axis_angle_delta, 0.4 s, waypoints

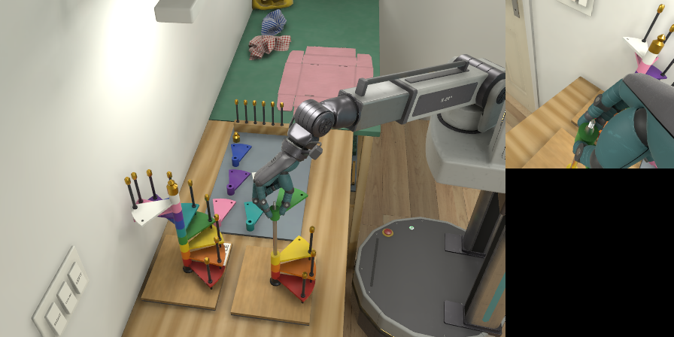R 496 601 1110, -19 36 -91, 93 37 -4, 15, tips 15 32 121, 24 61 122, 6 63 123, -8 29 64, -17 31 56. Base. Camera 290 1380 1966, 23 -71 -67, -96 -27 -4

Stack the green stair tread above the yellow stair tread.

position: 0.1 0.0 -8.7; rotation: -0.51 -0.48 -0.72 0.1; gripper: 0.0; thumb: 0.0 1.5 -0.6; index: -0.1 -0.5 -0.1; middle: -0.1 -0.9 -0.4; ring: 0.0 0.0 -0.2; little: 0.1 0.1 0.2
base: 0.0 0.0 0.0
